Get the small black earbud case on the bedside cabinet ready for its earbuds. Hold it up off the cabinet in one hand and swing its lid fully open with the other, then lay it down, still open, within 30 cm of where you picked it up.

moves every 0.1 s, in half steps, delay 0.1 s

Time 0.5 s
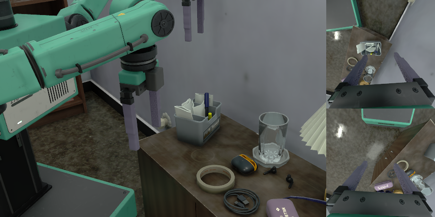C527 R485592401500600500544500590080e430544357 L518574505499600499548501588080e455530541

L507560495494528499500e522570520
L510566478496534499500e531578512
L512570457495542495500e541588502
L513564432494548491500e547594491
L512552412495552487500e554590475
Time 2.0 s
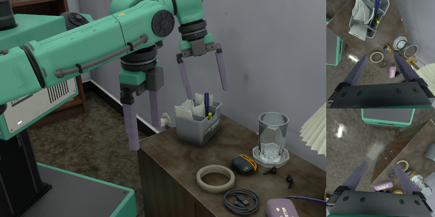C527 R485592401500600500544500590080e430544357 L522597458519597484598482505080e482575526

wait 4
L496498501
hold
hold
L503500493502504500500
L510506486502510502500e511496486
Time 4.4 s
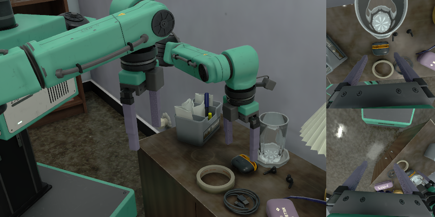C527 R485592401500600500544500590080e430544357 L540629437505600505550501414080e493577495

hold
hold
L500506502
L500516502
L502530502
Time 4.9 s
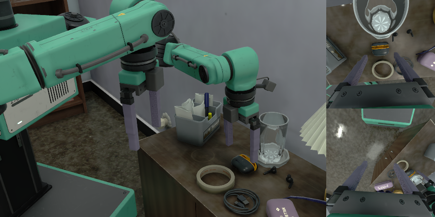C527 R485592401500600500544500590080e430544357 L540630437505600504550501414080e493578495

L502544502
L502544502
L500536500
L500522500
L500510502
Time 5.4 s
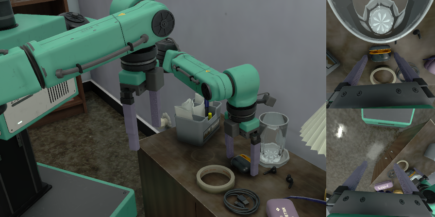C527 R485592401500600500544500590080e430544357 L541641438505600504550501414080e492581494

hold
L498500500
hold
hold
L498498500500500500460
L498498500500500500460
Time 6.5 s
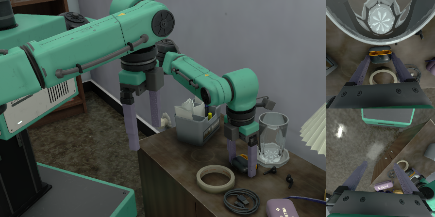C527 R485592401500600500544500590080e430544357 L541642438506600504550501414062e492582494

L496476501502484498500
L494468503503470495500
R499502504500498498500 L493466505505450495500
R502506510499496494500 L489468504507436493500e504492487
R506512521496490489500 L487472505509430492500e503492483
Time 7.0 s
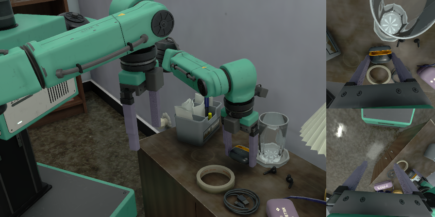C527 R485592402501600500543500590080e430544357 L540635438507599509574501433062e492581494

R508518531492484481500 L487476507509428494500e503494475
R511522537491480475500 L485480507509426496500e501496473
R515522536490476471500 L483480507512426498500e505482473
R517520535490474469500 L481482506512428500500e508462480
R515518536492474469500 L479484506510428500500e511454484
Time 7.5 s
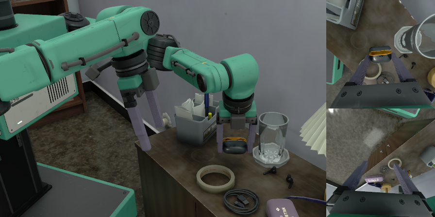C527 R489598411523597494526500597080e431544358 L536629440501597522600501495062e493578489

R517516533496474466500 L479484506510428500500e508452486
R517516533497474466500 L479484506511428502500e506454480
R516516531498474468500 L478484504509426504500e503466483
R518516531500474467494 L476486505507426507500e502480487
R521514533502474467500 L474488503508428509500e499486496
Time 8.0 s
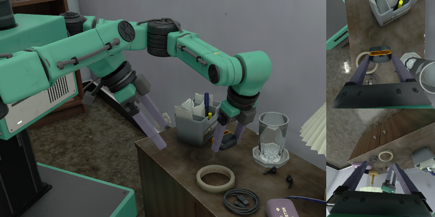C527 R494603420553585499501500600080e431545357 L530626441481595525579500561062e495566485

R519514535504474467500 L474488501508428509500
R519516535504474467500 L474488501506428509500
R521514537506474468500 L474490501504428509500
R525518536508474470500 L474490501502428510500
R527520535508476470500 L473490499502428510500
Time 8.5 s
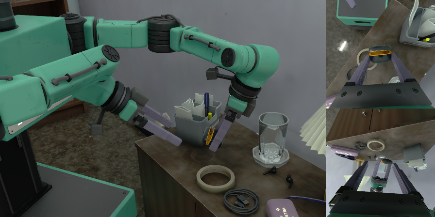C527 R500608430574565519476500597074e430551354 L524623442460591509522500597062e496565489

R529520535507480474500 L473492499500434510500
R531520533506486480500 L475492499498442511500
R529522525504492489500 L478494500498454509500
R526520517 L482496501499468506500
R520514510 L488496502498482502500e496494521
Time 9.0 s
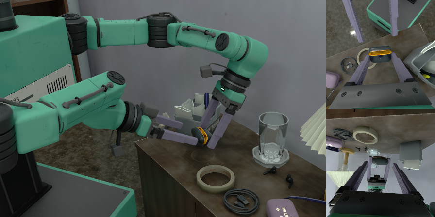C527 R508614439580550533462500593074e432561355 L517622442454587485469500595062e494566504

R515508505 L494498501500492500500
R509504502 L498498498500496500500
hold
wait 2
L498498500
hold
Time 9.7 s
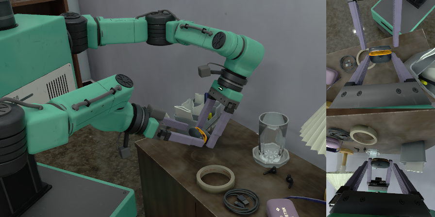C527 R511616440580550533462500593074e435562358 L516621442454587482463500593062e493566507

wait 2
R500498500
R504500501
R507502503
R507502503500500502500
R507500503
R504500501
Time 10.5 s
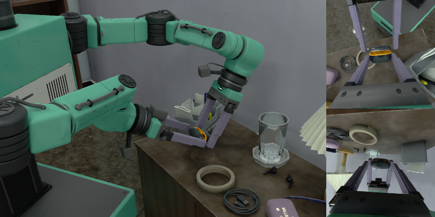C527 R513617440580550533462500593074e436562359 L516621442454587482463500593062e493566507

hold
hold
R498498500502500500497
hold
hold
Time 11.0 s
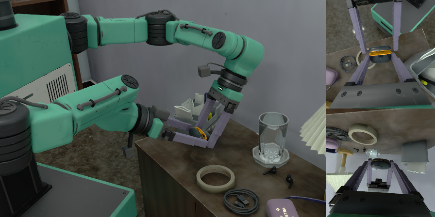C527 R514617441580550533463499593072e436562359 L516621442454587482463500593062e493566507

R498498498500500500497
hold
R500498500500500498497
R500498500
R498498500500500500497
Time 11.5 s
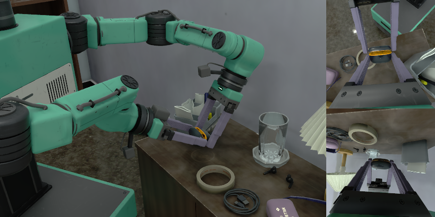C527 R514617440580550533462499593065e436563359 L516621442454587482463500593062e493566507

hold
R500498498500500500497
hold
hold
R498498498
R495498497
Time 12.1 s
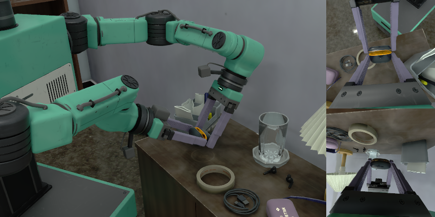C527 R514617441580550533462499593062e436562359 L516621441454587482462500593062e493566507

R491500496
R487504494
R487508494
R487512494
R491514496
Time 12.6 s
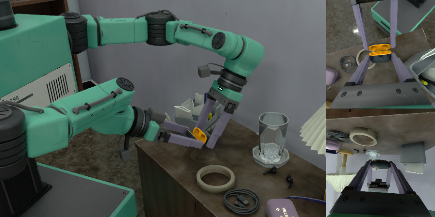C527 R511618440580550533462499593062e435563358 L516622442454587482463500593062e493566507

R496516499
R500516500
R502512500
R504508501
R502504502
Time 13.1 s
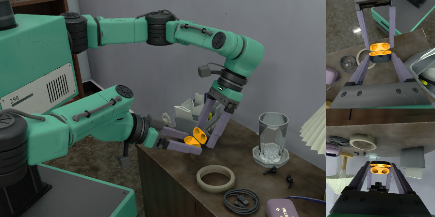C527 R511622439580550533462499593062e434566358 L516621442454587481462500593062e493566507

R500502500
hold
hold
R500500500498500500518
hold
R500498500500500500500
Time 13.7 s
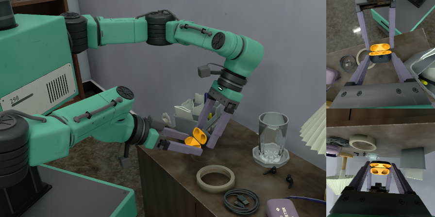C527 R511623439580550533462499593062e435566358 L516622442455587482462500593062e493566508

hold
R496496501
R489492496
R478482490
R458462484
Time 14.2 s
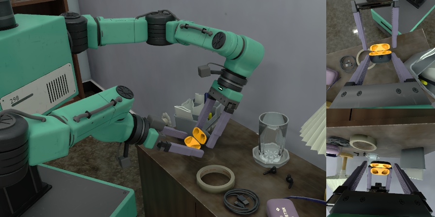C527 R510622439580550533462499593080e434566358 L516621442454587482463500593062e493566507

R441444477 L498496500
R436432474 L494492501500502500500
R441428477 L490486502500508500500
R450436481 L480486504498526502500
R460446485 L471492508499546506500
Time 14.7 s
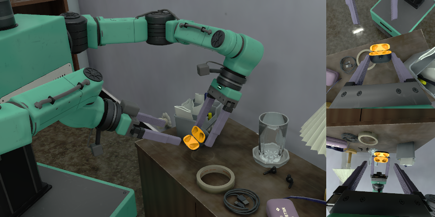C527 R496607433580550533462499593080e423557348 L515620442453587483465500594062e493565507

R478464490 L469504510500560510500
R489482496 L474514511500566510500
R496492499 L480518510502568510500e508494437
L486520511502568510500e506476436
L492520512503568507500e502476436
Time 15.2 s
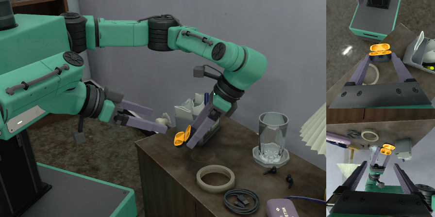C527 R490599431580550533462499593080e417552346 L508622444444582512520500598062e495566495

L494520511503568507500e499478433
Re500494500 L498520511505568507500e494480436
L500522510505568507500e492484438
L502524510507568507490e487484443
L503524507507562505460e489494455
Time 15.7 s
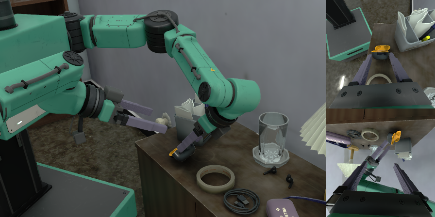C527 R490599431580550533462499593080e417551346 L507628447457576548575500566052e494560478

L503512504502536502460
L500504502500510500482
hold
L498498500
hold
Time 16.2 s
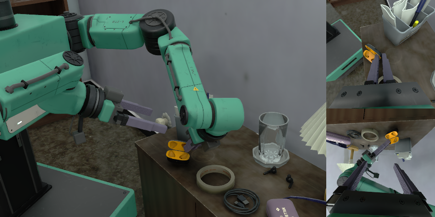C527 R490599431580550533462499593080e417551346 L508632448472574561591501541009e493559473

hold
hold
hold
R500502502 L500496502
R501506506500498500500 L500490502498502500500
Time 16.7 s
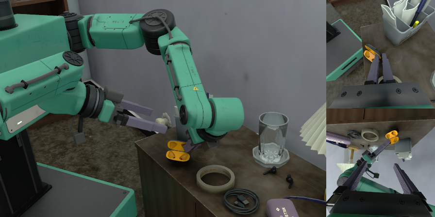C527 R490599431580550533462499593080e417551346 L508631448472574561591501542008e493559473

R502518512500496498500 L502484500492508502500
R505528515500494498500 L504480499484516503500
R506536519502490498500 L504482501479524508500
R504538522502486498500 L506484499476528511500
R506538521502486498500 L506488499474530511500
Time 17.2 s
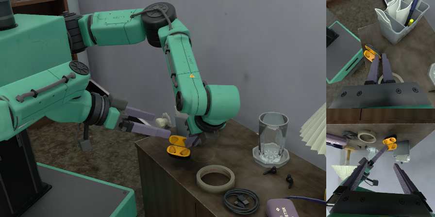C527 R492605434579549537458499591080e420555347 L509628448476579556595507530008e494555479

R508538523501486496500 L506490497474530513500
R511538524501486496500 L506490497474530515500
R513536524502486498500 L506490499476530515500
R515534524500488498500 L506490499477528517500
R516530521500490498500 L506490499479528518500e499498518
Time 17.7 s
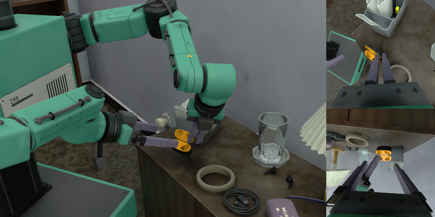C527 R495616440574546548446500584080e424562349 L511625448480589542597523498008e495553489

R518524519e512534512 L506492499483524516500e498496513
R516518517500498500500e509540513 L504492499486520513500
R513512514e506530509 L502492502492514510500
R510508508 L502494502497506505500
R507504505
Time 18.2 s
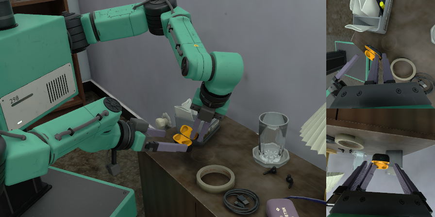C527 R499623446572546552441500581080e427570352 L513623447475591533590534474008e495552493

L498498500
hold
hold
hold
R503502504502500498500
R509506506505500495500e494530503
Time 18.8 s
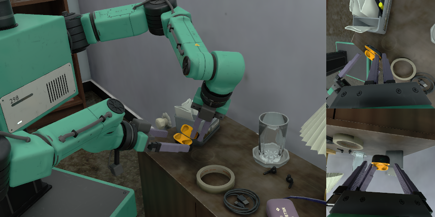C527 R500624446572546552442500581080e428571353 L513623448475591533590535473008e495552493

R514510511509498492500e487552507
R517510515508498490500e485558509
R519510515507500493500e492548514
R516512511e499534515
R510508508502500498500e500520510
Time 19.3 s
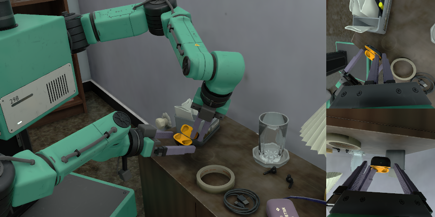C527 R505627449574538555441499581080e426583355 L513623447475591533590535473008e495553493

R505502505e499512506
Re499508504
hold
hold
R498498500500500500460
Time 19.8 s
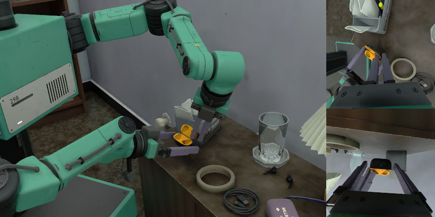C527 R507628451575537555441499581080e426586357 L513623448475591533590535473008e495553493

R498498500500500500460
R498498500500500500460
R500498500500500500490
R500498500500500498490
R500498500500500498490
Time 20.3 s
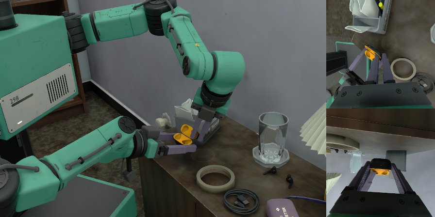C527 R506628451574537555441498581062e426586357 L513623447475591533590535473008e495553493

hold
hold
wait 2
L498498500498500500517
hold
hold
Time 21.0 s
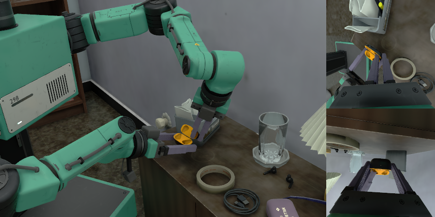C527 R506628451575537555441499581062e426586357 L513623447475591532590534473023e495552493

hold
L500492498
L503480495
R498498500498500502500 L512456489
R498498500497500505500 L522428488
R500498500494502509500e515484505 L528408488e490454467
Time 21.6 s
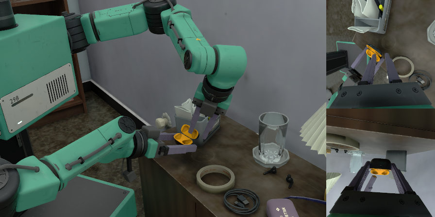C527 R506628451574538555441499581062e426586357 L514618446474591532590534473025e495551492

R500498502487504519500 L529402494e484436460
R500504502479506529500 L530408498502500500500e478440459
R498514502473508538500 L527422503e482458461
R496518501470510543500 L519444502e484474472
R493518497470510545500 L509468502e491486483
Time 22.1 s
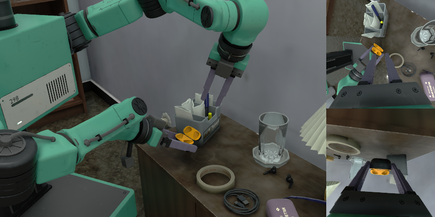C527 R507629451566560544445499584062e436574362 L523594445474591532590535473025e491537483

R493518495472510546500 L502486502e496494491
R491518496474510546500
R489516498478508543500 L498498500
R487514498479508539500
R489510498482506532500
